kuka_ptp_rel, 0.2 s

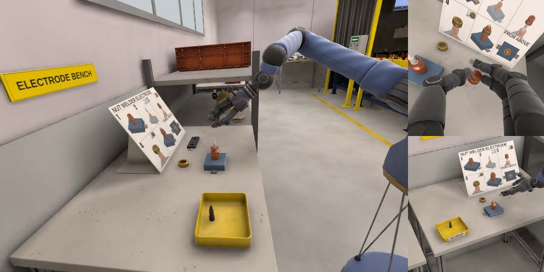R joints 130 50 -119 124 -62 -27 -130, 837 -267 133, 78 -1 -62, 20 -95 26, 16, tips 0 -20 175, 15 16 176, -15 21 178. Torso joints 455. Base. Camera 813 608 425, 8 -92 -38, -100 -6 -8

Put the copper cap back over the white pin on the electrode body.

PTP_REL {A1 1.08, A2 -4.06, A3 1.36, A4 -0.73, A5 -2.19, A6 1.84, A7 4.14}
GRIP(1.2)
SET_base({forward 0.0, left 0.0, turn_left 0.05})
